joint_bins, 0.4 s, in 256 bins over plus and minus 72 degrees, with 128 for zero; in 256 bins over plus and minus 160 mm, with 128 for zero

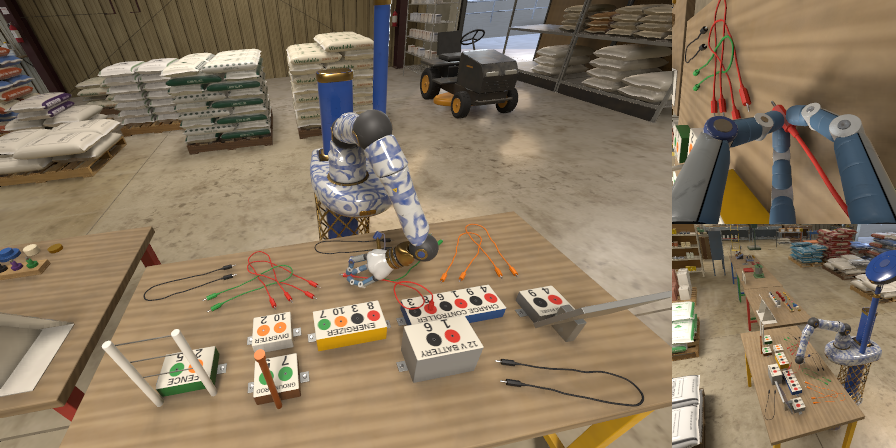R joints 0 64 19 94 -55 80 -10, 436 -65 32, -35 -72 -60, 27 54 -80, 7, tips 0 -9 144, 12 4 145, -12 4 145. Torso joints 580. Base. Camera 1083 -172 714, -80 9 -60, 15 99 -6

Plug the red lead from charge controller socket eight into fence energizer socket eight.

128 124 129 130 129 129 127 0 128 128 129 127 129 128 128 128 128 128 128 128 128
